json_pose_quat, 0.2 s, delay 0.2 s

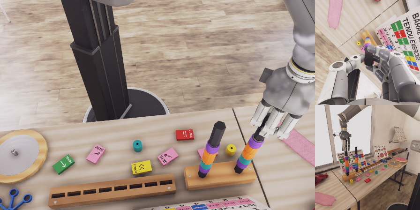R 702 -296 360, 0 0 -100, -7 -100 0, 19, tips 0 -18 175, 30 8 174, 0 24 179, -30 6 174. Base. Camera 609 -735 896, -27 53 -80, 89 46 0
{"arm": {"position": [0.702, -0.296, 0.360], "rotation": [0.000, 0.999, -0.036, 0.001], "gripper": 0.019, "thumb": [0.000, -0.018, 0.175], "index": [0.030, 0.008, 0.174], "middle": [0.000, 0.024, 0.179], "ring": [-0.030, 0.006, 0.174]}, "base": [0.000, 0.000, 0.000]}

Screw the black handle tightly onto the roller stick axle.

{"arm": {"position": [0.704, -0.297, 0.360], "rotation": [0.002, 0.922, -0.387, 0.000], "gripper": 0.004, "thumb": [0.000, -0.003, 0.168], "middle": [0.000, 0.005, 0.173]}}
